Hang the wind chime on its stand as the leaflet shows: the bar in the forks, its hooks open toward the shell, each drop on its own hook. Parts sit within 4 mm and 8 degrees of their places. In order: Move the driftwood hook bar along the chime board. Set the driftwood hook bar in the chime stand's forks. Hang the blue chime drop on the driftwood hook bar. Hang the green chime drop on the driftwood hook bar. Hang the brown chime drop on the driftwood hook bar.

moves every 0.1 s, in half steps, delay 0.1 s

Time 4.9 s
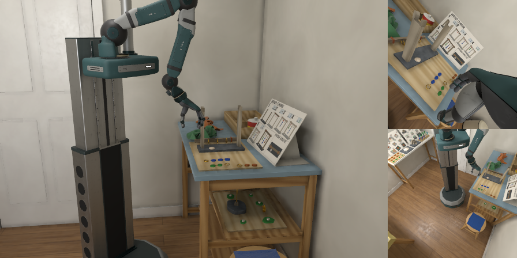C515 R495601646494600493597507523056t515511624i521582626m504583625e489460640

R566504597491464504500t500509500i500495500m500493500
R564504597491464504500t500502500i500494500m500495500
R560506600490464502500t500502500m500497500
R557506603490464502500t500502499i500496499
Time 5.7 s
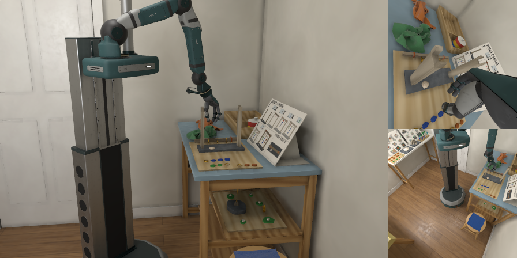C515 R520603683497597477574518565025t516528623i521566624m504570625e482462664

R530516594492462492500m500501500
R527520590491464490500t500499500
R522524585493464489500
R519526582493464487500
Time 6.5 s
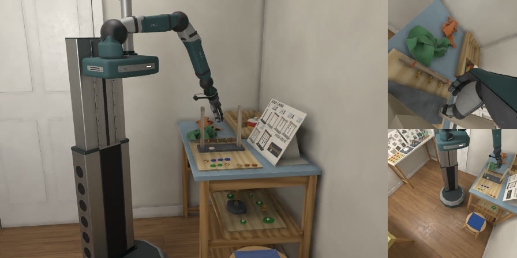C515 R533614720527591469532522592034t515522625i521571626m504571625e478481680

R510550564495466481500
R509556560495466481500
R506564556495468481500
R504568548496472483500
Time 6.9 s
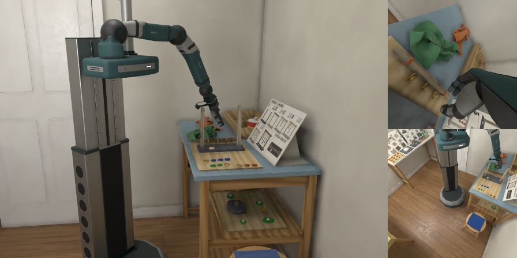C515 R536623731543586473514523596034t515522625i521571626m504571625e476496685

R502560532497480488500
R501548518500490492500
R498526509501496496500
R497510503
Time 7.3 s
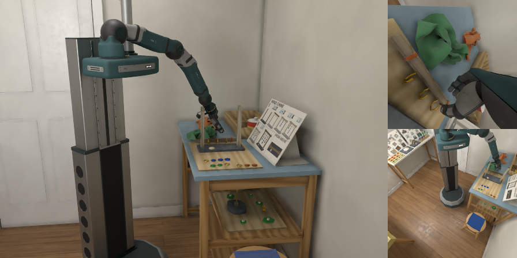C515 R538636739554581478501525597034t515522625i521571626m504571625e472514686

hold
hold
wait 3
R500498500e503496503
Re503494505
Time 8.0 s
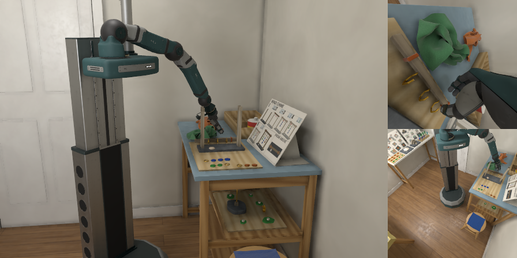C515 R537636739554581478501525597034t515522625i521571626m504571625e471516686

hold
Re503494505
hold
R500500498e505494503
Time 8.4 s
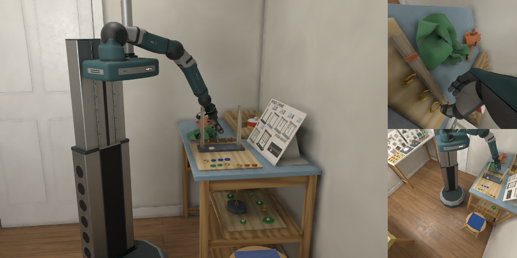C515 R537636740555581479501525597034t515522625i521571626m504571625e472515687

Re505494505
Re505496505
Re503494505
Re503496503
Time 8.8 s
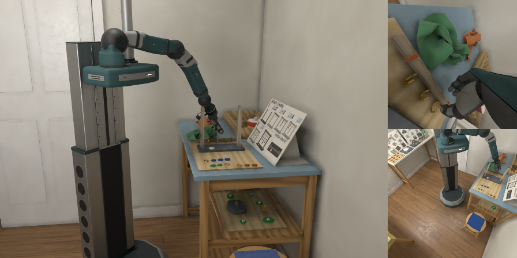C515 R537636739555581479501525597034t515522625i521571626m504571625e473514687

Re502498501
Re500500502
Re502500501
Re502500501
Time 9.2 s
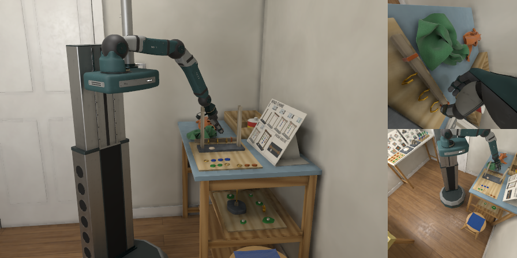C515 R537636740555581478501525597034t515522625i521571626m504571625e473513688

Re502500501
Re502500501
hold
hold
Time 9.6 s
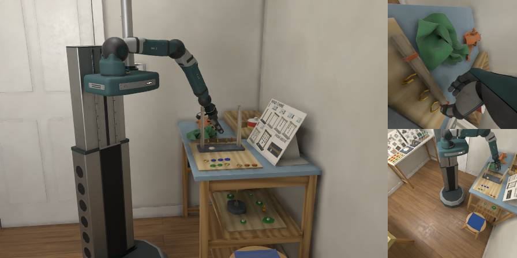C515 R537636739555581478501525597034t515522625i521571626m504571625e473513688

hold
hold
Re500500502
hold
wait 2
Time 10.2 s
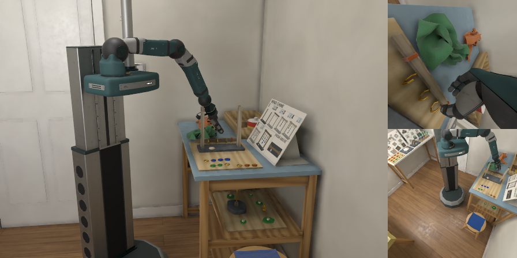C515 R537636739554581478501525597034t515522625i521571626m504571625e473513688

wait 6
R500510500501504504500
R500520502502510508500
R500536502502512510500
R500544502502512510500
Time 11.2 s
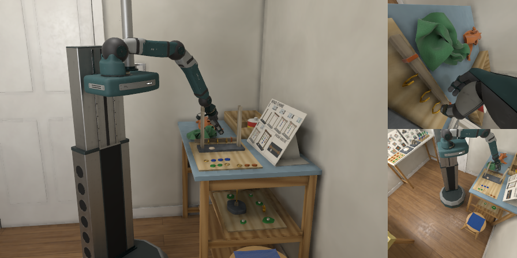C515 R537638740552583477504524597034t515522625i521571626m504571625e473516688

R500544502
R499534502
R498518500
hold
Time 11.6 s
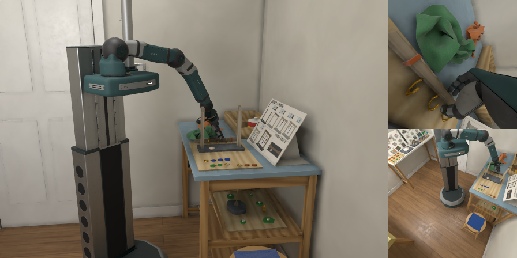C515 R537647740546585475508524597034t515522625i521571626m504571625e473526687

hold
Rt500506500i500495500m500495500
R500502500
Rt500506500i500495500m500495500
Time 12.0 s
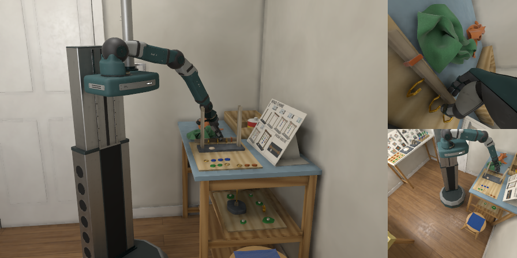C515 R537647740547585476508524597028t515525625i521569625m504569625e473526687

Rt500505500i500495500m500495500
R500500498t500504500i500495500m500495500
Rt500504500i500495500m500495500
Rt500505500i500495500m500498500
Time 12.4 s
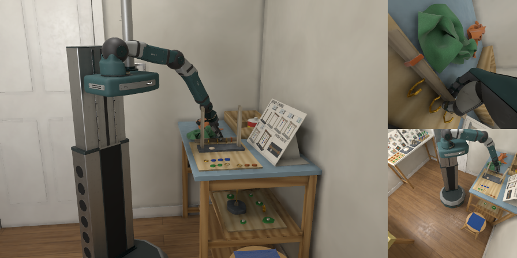C515 R537648740547585476508524597017t515531625i521562626m504563625e473526687

Rt499500500i500494500m500501500
Rt500504498i500497499m500498499
Rt501511496i500494497m500496498
Rt502517494i500492496m500494498
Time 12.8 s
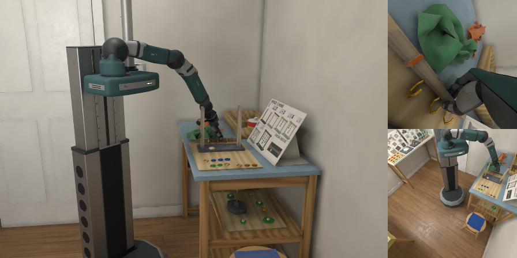C515 R537648740547585476508524597014t515531625i521560626m504562625e473526687

Rt502516495i499491496
Ri499491497
Rm500494498
hold
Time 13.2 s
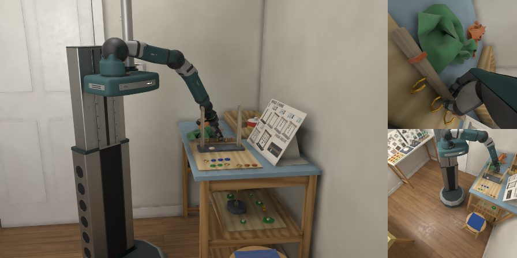C515 R537648740547585476508524597012t515533624i521560625m504561625e473526687

hold
R500480500
R500456498499500502500
R495428495497502505500
R489410488494504510500
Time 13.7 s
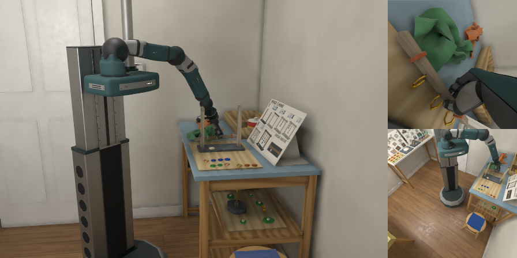C515 R537644740547585475508524597011t516534624i521560625m504561625e473522687

R485396483491504515500
R482392478488506518500
R481392474486508520500
R480392468488510519500
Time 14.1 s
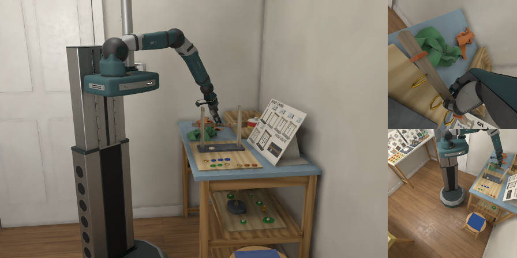C515 R533621736537587468508531595011t516534624i521560625m504561625e473500687

R481396457488514519500
R483400449490518519500t500514496i500490497
R484406438492522518500
R486414427494526516500
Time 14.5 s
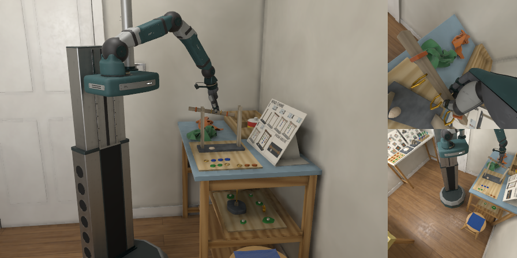C515 R528600727522589459514538591011t516534624i521560625m504561625e470481682

R489426416495532514500
R493436407499536513500
R493450401501538510500
R495460398502540508500
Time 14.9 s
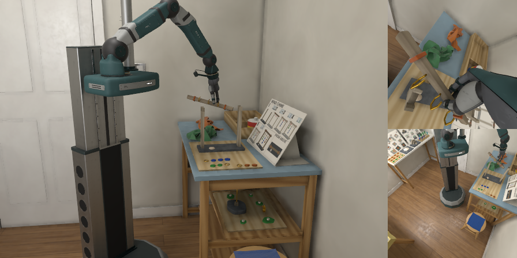C515 R525585710505589455530541586011t516534624i521560626m504561625e468465672

R496470396503540505500
R496476394503540503500
R495482390505540503500
R492488388504538501500
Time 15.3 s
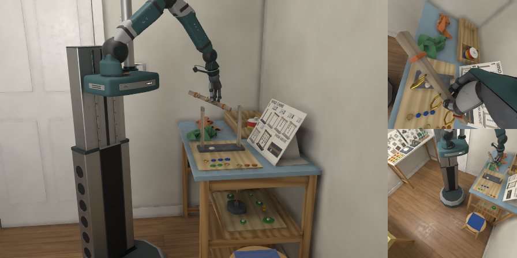C515 R523580689489590459552540575011t516534624i521560626m504561625e465455660

R490492387504538501500
R487496384504536501500
R485502384502534500500
R483506383502534500500t499513496i499489496m501494497
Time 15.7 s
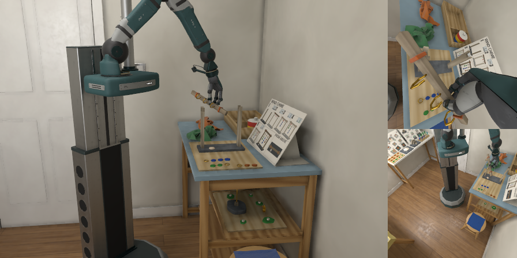C515 R520579666479592466571538560011t516534624i521560626m504561625e463448649

R481510383502530500500
R475512385500528498500
R471516386500526498500
R467518387498524499500
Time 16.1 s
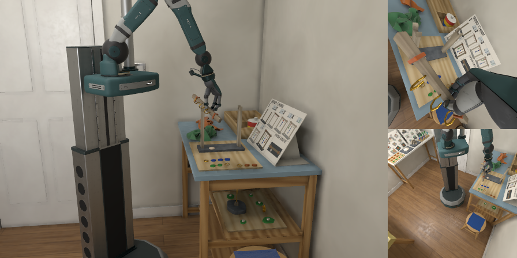C515 R514581643474592472583537543011t515534624i521560625m504561625e463445638

R464518390498522499500
R462518390498520499500
R458520391496520499500
R454520390496520499500
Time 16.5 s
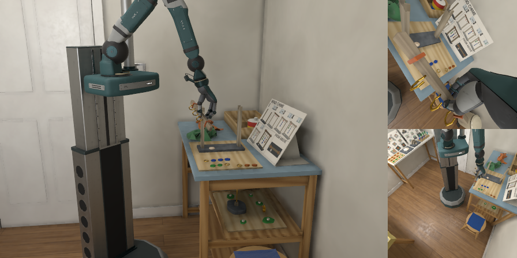C515 R506585622470592476589536529011t515534624i521559625m504561625e462445627

R448520393496518499500
R444518394494518500500
R443516397494520500500
R439514398493520498500
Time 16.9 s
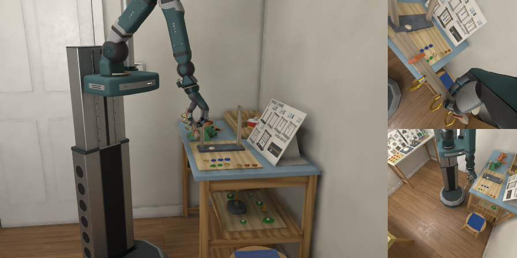C515 R497588604468592477592536516011t515534624i521559625m504561625e461445615

R435512399493520498500
R433510399491520498500
R430508402491520498500
R428506403491522498500
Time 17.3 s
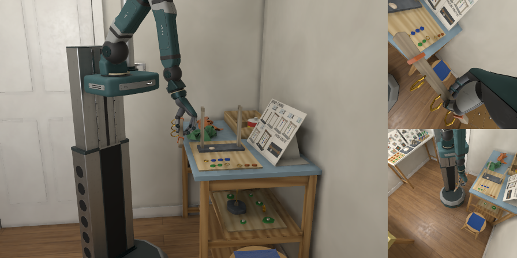C515 R483591582466591478594535499011t515534624i521559625m504561625e457446603

R425504406492522500500
R423504406492522500500
R421502409490522501500t501514496m500495498
R419500409490520501500
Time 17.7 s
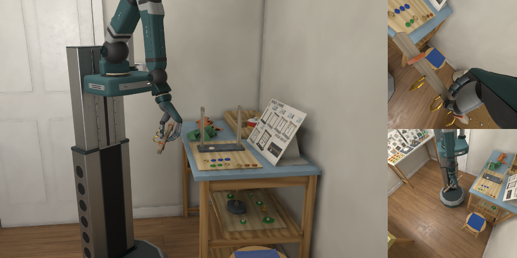C515 R468592564463591479592533481011t515534624i521559625m504561625e449447591

R420498411488520501500
R421496415488520501500
R427496426490516502500
R439496439492512502500
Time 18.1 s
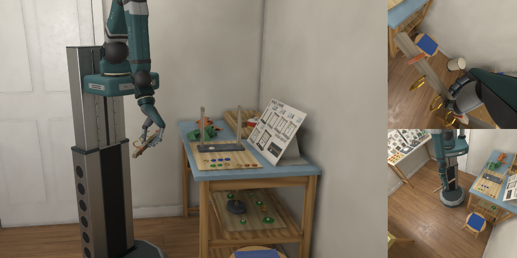C515 R454592549460589478589532467011t515534624i521559625m504561625e439448582

R463498462494508501500
hold
R495500497
hold
